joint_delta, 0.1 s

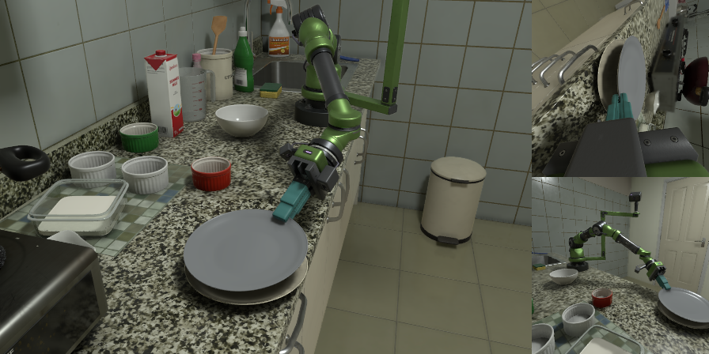R joints -30 65 28 63 -118 51 0, 584 408 64, 84 10 -54, 53 6 84, 2. Camera 1073 879 476, -62 -65 -45, -73 69 0

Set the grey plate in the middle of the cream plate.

R494516487500468494544498
